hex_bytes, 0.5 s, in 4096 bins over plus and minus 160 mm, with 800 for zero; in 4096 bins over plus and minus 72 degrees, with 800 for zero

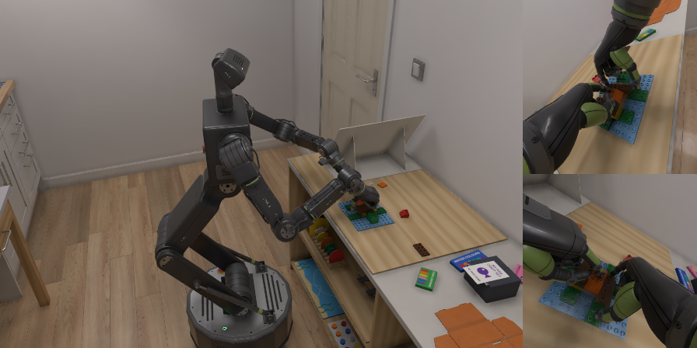R 364 1058 1439, -6 98 19, 96 0 28, 53, tips 15 0 124, 15 93 125, 7 44 74, -9 40 66, -21 39 60. L 324 1057 1515, 3 98 -22, -86 13 48, 0, tips 33 -78 94, 29 -110 122, 5 -41 64, -9 -38 59, -22 -37 54. Base. Camera 1118, -2 52 85, 100 5 0

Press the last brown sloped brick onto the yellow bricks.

8087FD7ED8008008007268008008008008008008008008008008008008008008008017FE813800800800FFF8008008008027FE800800800800800800800800800800800800800
